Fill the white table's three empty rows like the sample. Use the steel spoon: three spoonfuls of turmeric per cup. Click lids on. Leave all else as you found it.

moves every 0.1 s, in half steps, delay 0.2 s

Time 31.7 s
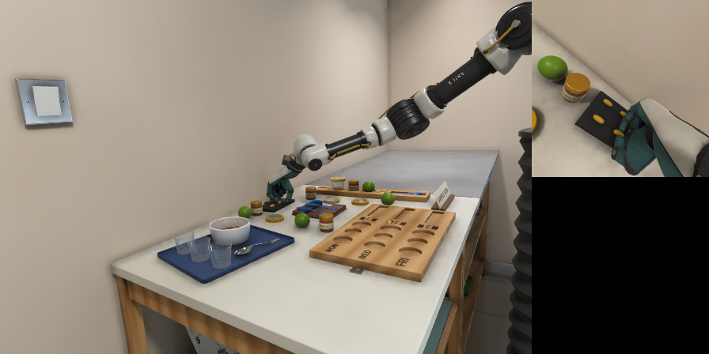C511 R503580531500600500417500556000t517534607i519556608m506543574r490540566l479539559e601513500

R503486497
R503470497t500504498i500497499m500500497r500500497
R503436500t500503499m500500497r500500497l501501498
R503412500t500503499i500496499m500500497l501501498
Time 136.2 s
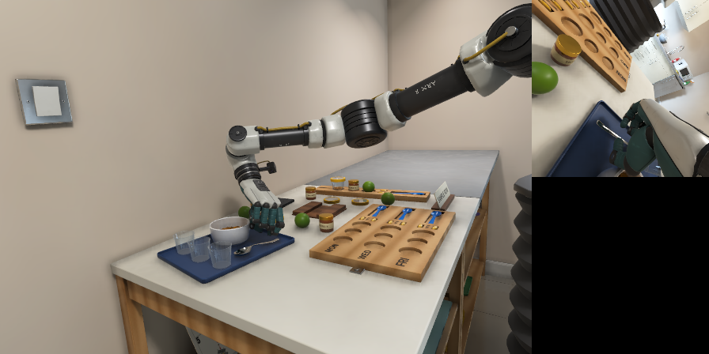C511 R489576442482597483568499427010t517529606i517565608m507544574r490540566l479539560e555513452

hold
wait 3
R504494498
R506494497500498500500
hold
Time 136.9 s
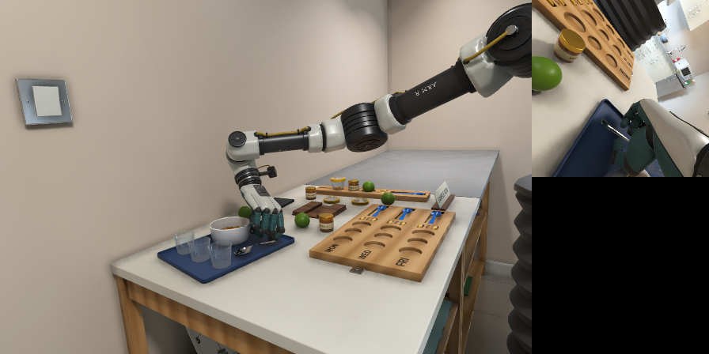C511 R489578442482597484568500427010t517529606i517565608m507544574r490540566l479539560e554514451

hold
hold
R505504494
R507512490
R505518491
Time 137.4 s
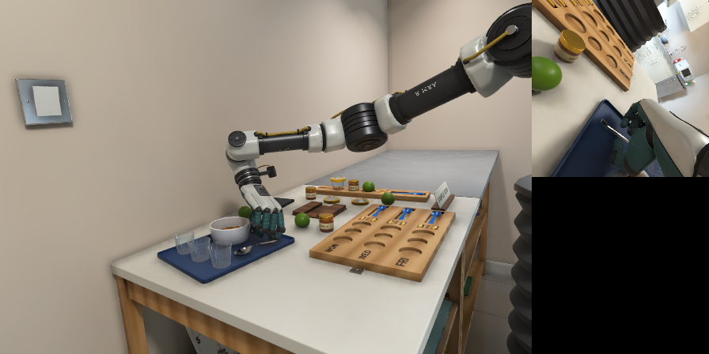C511 R489578442483597483569500427010t517529606i517565608m507544574r490540566l479539560e554514451

R505516494
R504508496
Ri500502500
hold
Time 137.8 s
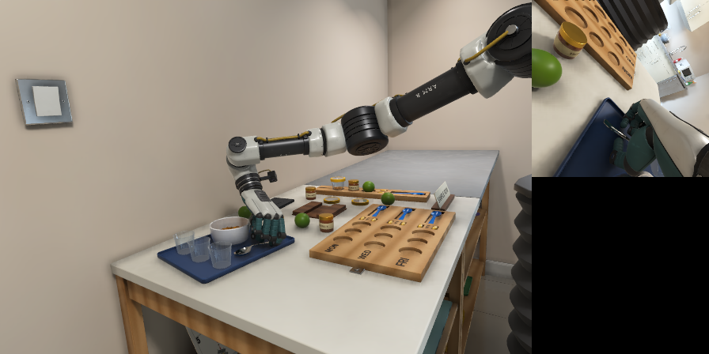C511 R490581441483597483569500427010t517529606i518563607m507544574r490540566l479539560e554516449

Rt500504500i500497501
Rt500505500
Ri500496501
Rt500503500i500496501
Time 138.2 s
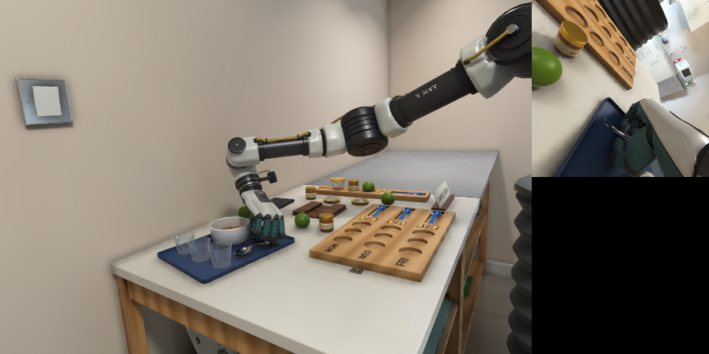C511 R490582441483597483569499427008t517530606i518563607m507544574r490540566l479539560e554517449

R503502500501500501500i500496501
Rt500502500i500496500
Rt500502500i500495500
Rt500503500
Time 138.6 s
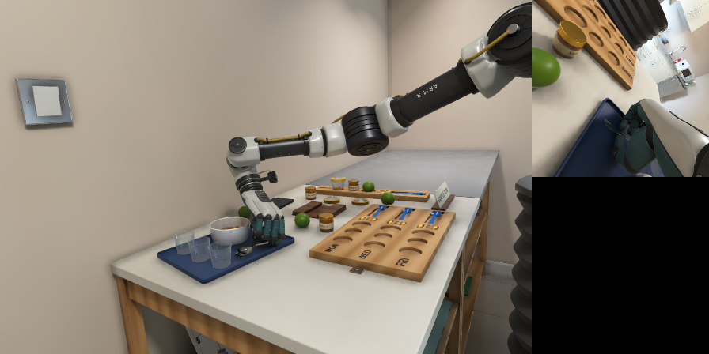C511 R490582440483597483569500428002t517535606i518559607m507544574r490540566l479539560e554517449

hold
Rt500503500i500500501
Rt500499499i500498499
Rt501502498i501496498m500500498r500500498l500501498
R503502500t501503497i501493497m500500497r500500497l501500497
R503494500i501494498m500500497l501501497
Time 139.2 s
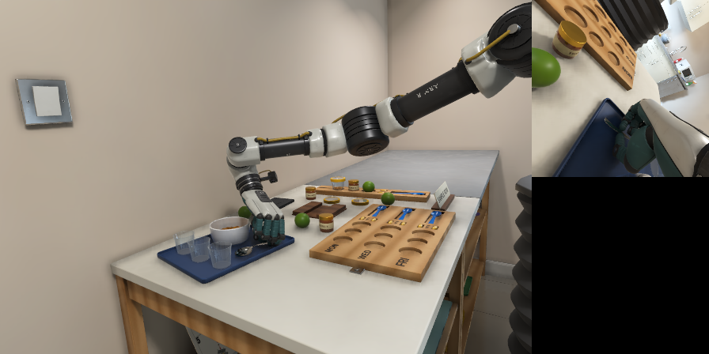C511 R490581441483597483569500428000t517538606i518558608m507544574r490540566l479539560e554517449

R501484501m500500497r500500497l501501497
R503470500m500500497r500500497
R504456498t500502500i500498500m500500497r500500497l500500498
R506452497t500501500i500499500m500500497r500500497l500500498
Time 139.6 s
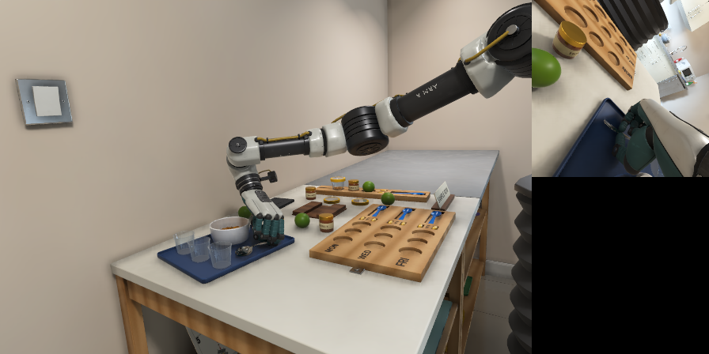C511 R490581441483597483569500427000t518538605i519555607m507544570r490540563l479540556e554516450

R504456498r500501498
R504472498
R504486498
hold
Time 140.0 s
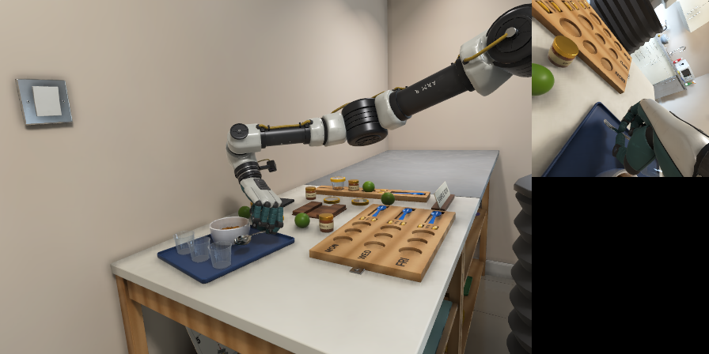C511 R490573441482597484569500428000t517538605i519555608m507544567r491540559l479540554e556511454

R504496498499500501500
hold
hold
hold
